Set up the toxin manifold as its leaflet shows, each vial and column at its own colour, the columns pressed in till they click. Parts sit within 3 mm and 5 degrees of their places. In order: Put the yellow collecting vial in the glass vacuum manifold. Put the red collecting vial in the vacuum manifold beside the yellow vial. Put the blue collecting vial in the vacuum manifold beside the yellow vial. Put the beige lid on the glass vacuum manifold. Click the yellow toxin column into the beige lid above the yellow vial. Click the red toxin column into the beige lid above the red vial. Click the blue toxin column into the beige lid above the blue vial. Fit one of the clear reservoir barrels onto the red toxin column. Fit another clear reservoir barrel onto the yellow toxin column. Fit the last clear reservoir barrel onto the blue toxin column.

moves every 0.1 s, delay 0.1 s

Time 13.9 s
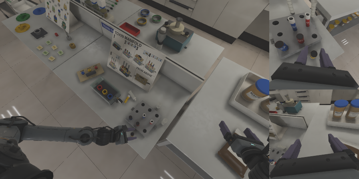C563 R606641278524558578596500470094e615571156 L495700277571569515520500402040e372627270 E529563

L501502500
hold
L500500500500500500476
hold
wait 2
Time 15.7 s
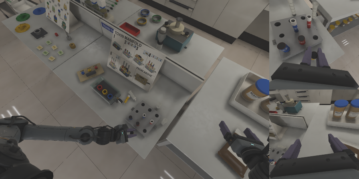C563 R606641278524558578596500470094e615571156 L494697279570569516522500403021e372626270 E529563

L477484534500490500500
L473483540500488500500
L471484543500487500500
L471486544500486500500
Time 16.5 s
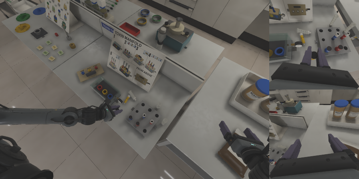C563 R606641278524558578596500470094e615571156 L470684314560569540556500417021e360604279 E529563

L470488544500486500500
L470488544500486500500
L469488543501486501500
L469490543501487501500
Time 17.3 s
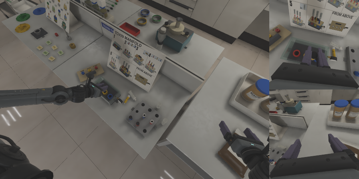C563 R606641278524558578596500470094e615571156 L445678350540569560583500444021e356587285 E529563

L492507512500496500500
L495505506500498500500
L497503503500499500500
hold
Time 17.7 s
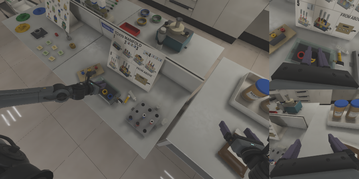C563 R606641278524558578596500470094e615571156 L442680355537569562586500448021e357589285 E529563

hold
L500500500
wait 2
L501506499
L501513499
L502519498
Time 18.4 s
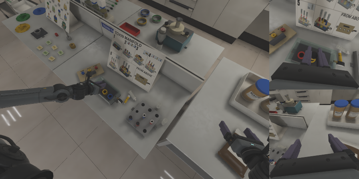C563 R605641278524558578596500470094e615571156 L442682355537569562586500449021e357591285 E529563

L502522499
L501521499
L500518500
L499515500
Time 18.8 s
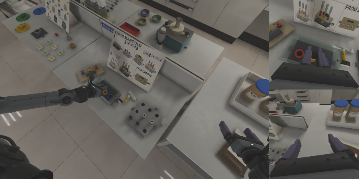C563 R606641278524558578596500470094e615571156 L442691354537569562586500448021e359599283 E529563

L500513500
L500512500
L500510500
L499505500
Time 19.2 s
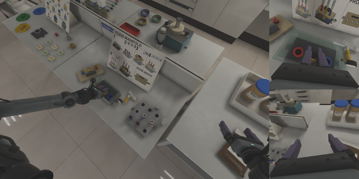C563 R606641278524558578596500470094e615571156 L442697354537569562586500449021e361604282 E529563

L500501500
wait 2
L500500500500500500510
L500500500500500500509
hold
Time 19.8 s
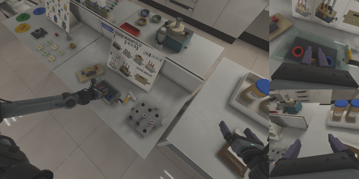C563 R606641278524558578596500470094e615571156 L442698354537569562586500449021e361605281 E529563

hold
hold
hold
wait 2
L500491500
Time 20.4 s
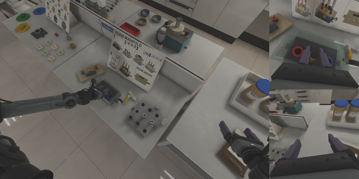C563 R606641278524558578596500470094e615571156 L442698354537569562586500449030e361605281 E529563

L500481500500500500516
L501476499
L504477496500501500500
L511484488500503500500
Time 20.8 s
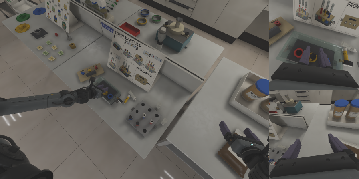C563 R606641278524558578596500470094e615571156 L442691354537569562586500449030e359600282 E529563

L518493480500505500500
L527498470500508500500
L533498463500510500500
L536498460500510500500
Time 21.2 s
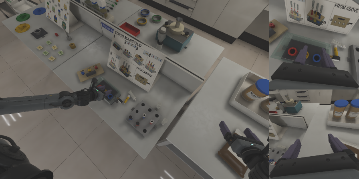C563 R606641278524558578596500470094e615571156 L450687345542569559582500442046e359598283 E529563

L536499460500510500500
L536499459500511500500
L536498459500511500500
L536498460500511500500
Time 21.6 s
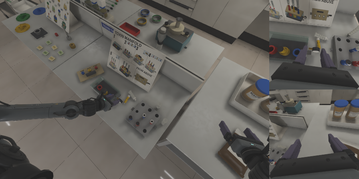C563 R606641278524558578596500470094e615571156 L466686328550570551571500430046e361605280 E529563

L536499460500511500500
L536500459500510500500
L536502459500510500500
L533504462500510500500
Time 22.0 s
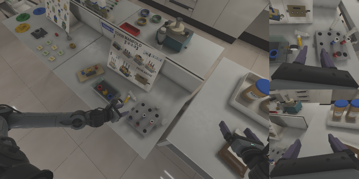C563 R606641278524558578596500470094e615571156 L482686310558570543559501419046e366616277 E529563

L528506467500509500500
L522506474499507500500
L517505481499505499500
L510504488500503499500
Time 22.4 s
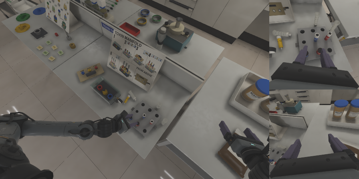C563 R606641278524558578596500470094e615571156 L495688295563570535548501412046e373626273 E529563

L506503492500502500500
L503501496
L501501499
L500501499
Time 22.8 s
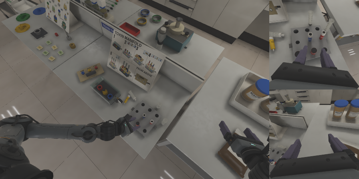C563 R606641278524558578596500470094e615571156 L498689291564570532545500411046e375628272 E529563

hold
hold
hold
L503505502500500500494
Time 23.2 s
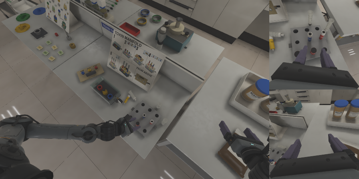C563 R606641278524558578596500470094e615571156 L498689291564570532545500411046e375629272 E529563

L507511503
L511515504
L512517504
L509514504
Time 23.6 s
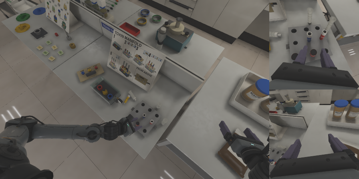C563 R606641278524558578596500470094e615571156 L501694292564570532545500411041e378631271 E529563

L506510503
L503505502
hold
hold
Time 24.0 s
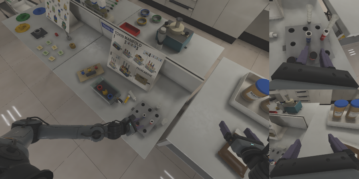C563 R606641278524558578596500470094e615571156 L504698293564570532545500411040e382634271 E529563

L500500500500500500476
L500500500
hold
hold
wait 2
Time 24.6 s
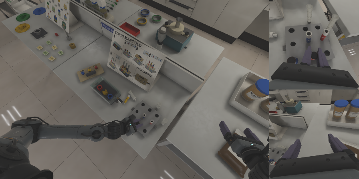C563 R606641278524558578596500470094e615571156 L504698293564570532545500411021e382634271 E529563

hold
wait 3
L499491501
L498482502
L492474508500498500500
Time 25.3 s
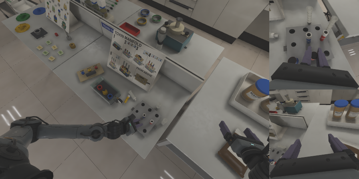C563 R606641278524558578596500470094e615571156 L504695293564569532545500411021e381634271 E529563

L485469515500497500500e484483507
L477469523500495500500
L472474528500493500500
L468484532500492500500
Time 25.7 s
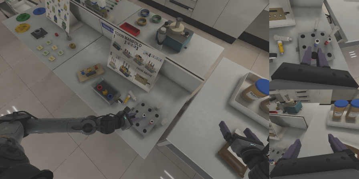C563 R606642278524558578596500470094e615571156 L496683301562569536550500414021e375627275 E529563

L464493536500492500500
L462498537500492500500
L462499537500492500500
L463500537500491500500
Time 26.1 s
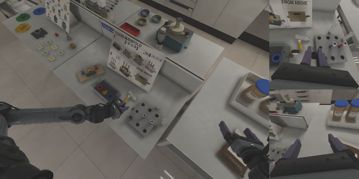C563 R606642278524558578596500470094e615571156 L480680317557570543561500420021e365612280 E529563

L463500537500491500500
L462500537501491500500
L462499537501491500500
L462499537500492500500
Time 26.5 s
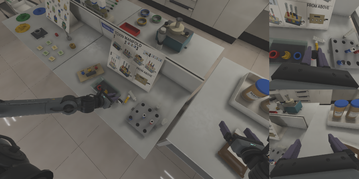C563 R606642278524558578596500470094e615571156 L463680333551569551571500429021e359600282 E529563

L462500537500492501500
L462501536500491501500
L463501535500491500500
L466502533500492500500
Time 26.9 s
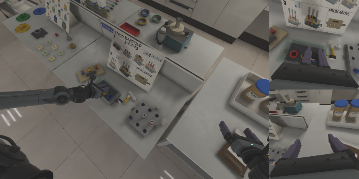C563 R606642278524558578596500470094e615571156 L446680349544570557579500439021e357590284 E529563

L470503529500493500500
L477503522500495500500
L483502516500496500500
L489501510
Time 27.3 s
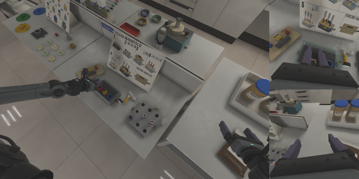C563 R606642278524558578596500470094e615571156 L434681361538570561585500447021e356586285 E529563

L493501506500498500500
L496501504
hold
hold
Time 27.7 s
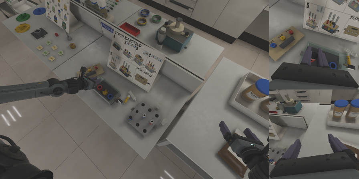C563 R606642278524558578596500470094e615571156 L431681364537570562586500449021e356586285 E529563

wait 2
L500506500
L500513500
L501519500
L501522500
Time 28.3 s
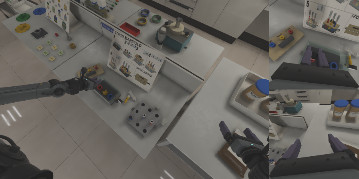C563 R606642278524558578596500470094e615571156 L432684363537570562586500449021e357589285 E529563

L500521500
L500517500
L500515500
L500514499
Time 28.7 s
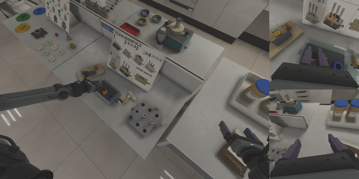C563 R606642278524558578596500470094e615571156 L432693364537570562586500449021e359597283 E529563

L499512500
L500510500
hold
hold
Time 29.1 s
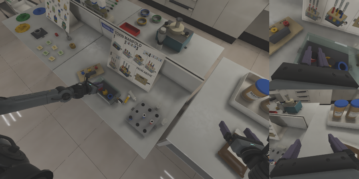C563 R606642278524558578596500470094e615571156 L432698364537570562586500449021e360602282 E529563

hold
L500500500500500500510
L500500500500500500509
hold
hold
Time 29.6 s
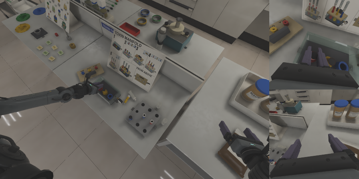C563 R606642278524558578596500470094e615571156 L432699364537570562586500449026e361602282 E529563

hold
hold
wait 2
L500491500
L500482500500500500516
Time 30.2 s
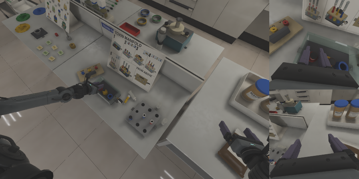C563 R606642278524558578596500470094e615571156 L432699364537570562586500449030e361602282 E529563

L500476499
L503477495500501500500
L510484489500503500500
L519492481500504500500
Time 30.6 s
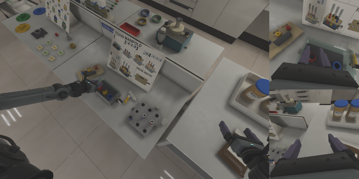C563 R606642278524558578596500470094e615571156 L432689362537570562586500448030e358594284 E529563

L527497470500506500500
L532499463500508500500
L534499460500508500500
L536498460500508500500
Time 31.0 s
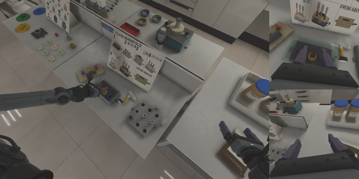C563 R606642278524558578596500470094e615571156 L443687350542570558581500441046e357594283 E529563

L536498459500508500500
L536499459500508500500
L536498460500508499500
L536498460500508499500
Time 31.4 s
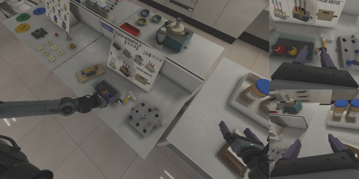C563 R606642278524558578596500470094e615571156 L459686332549570553573501432046e359600281 E529563

L535500459500508500500
L535502459500508500500
L532504463500508500500
L528505468500507500500
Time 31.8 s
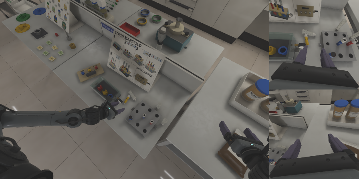C563 R606642278524558578596500470094e615571156 L475686314555569546564500423046e363611277 E529563

L522506474500505500500
L516506481500504500500
L510504488
L507502493500501500500
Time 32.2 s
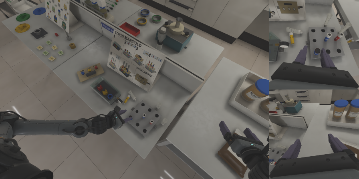C563 R606642278524558578596500470094e615571156 L485689303559569541557501418046e367621273 E529563

L504502496
L501501499500501500500
hold
hold
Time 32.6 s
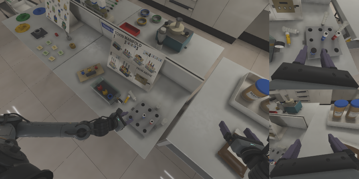C563 R606642278524558578596500470094e615571156 L487689300559570541556501417046e369623272 E529563

hold
L503505502500500500494
L507511504
L510516505
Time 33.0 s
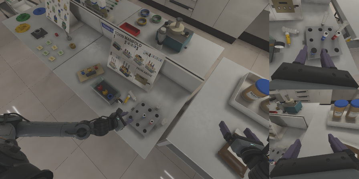C563 R605642278524558578596500470094e615571156 L487690301559570541556501417046e369623272 E529563

L510517506499500499500
L508514505
L505509504500500500500
L502505501
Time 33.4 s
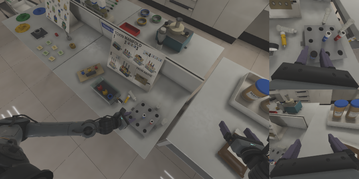C563 R606642278524558578596500470094e615571156 L491697303560569540556500417040e374628271 E529563

hold
L500501500
L500500500500500500476
hold
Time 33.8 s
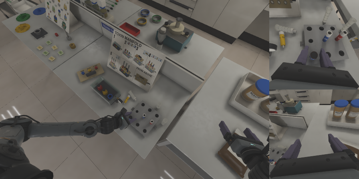C563 R606642278524558578596500470094e615571156 L492698304560569540556500417040e375629271 E529563

hold
hold
hold
hold
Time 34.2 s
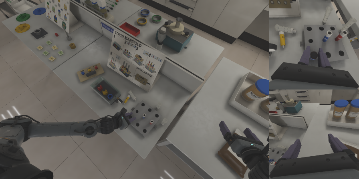C563 R606642278524558578596500470094e615571156 L492698304560569540556500417022e375629271 E529563

hold
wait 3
L499492501
L497485504500499500500
L490483511500497500500
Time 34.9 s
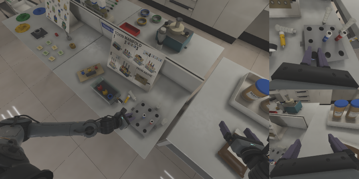C563 R606642278524558578596500470094e615571156 L492697304560569540556500417021e374628271 E529563

L483484520500495500500
L474484528500493500500
L468482534500492500500
L466481536500492500500
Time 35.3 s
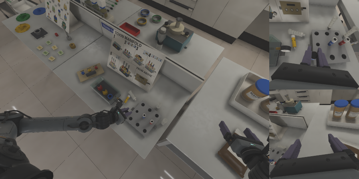C563 R606642278524558578596500470094e615571156 L484690312557569545562500421021e369621275 E529563

L465481537500491500500
L465481537500491500500
L466482537500491500500
L469489534500491500500
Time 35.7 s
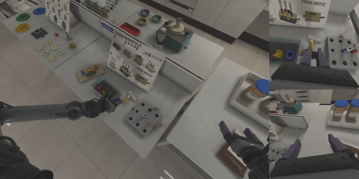C563 R606642278524558578596500470094e615571156 L469681328550569551572500430021e361605281 E529563

L472497530500492500500
L478504523500494500500
L483507517500496501500
L490506511500497500500
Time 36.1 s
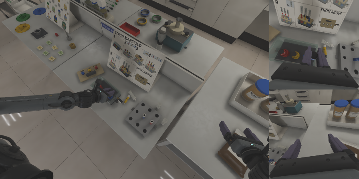C563 R606642278524558578596500470094e615571156 L457679341544569557579499439021e358596283 E529563

L494504507
L496503503
L498502501
hold
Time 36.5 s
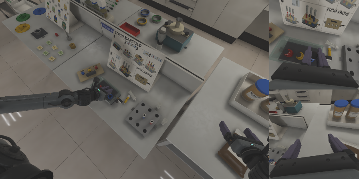C563 R606642278524558578596500470094e615571156 L453681345543569558581499441021e358596283 E529563

hold
hold
L500506500
L500513500
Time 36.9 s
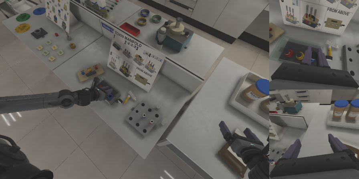C563 R606642278524558578596500470094e615571156 L453682345543569558581499441021e358596283 E529563

L500519500
L500522500501500501500
L500521500
L500517500500499500500
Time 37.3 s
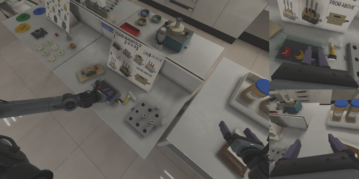C563 R606642278524558578596500470094e615571156 L453690345542569558581500441021e360602281 E529563

L499514500
L500513500500500500500
L500512500
L500510500
